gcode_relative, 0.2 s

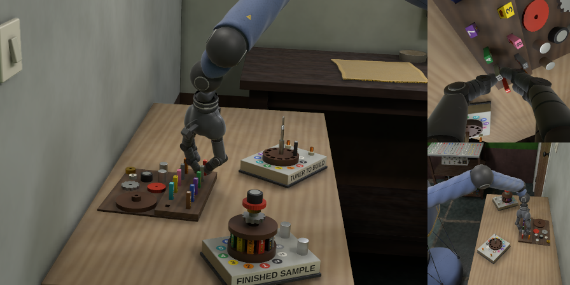R 846 -73 63, 0 -31 -95, 79 -58 19, 15, tips 0 -13 176, 15 11 179, -15 39 178. Base. Camera 789 1602 718, 2 -94 -33, -100 -3 4

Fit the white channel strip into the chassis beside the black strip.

G91 G1 X0.2 Y0.0 Z12.0 A0.0 B0.0 C0.0 S0.4
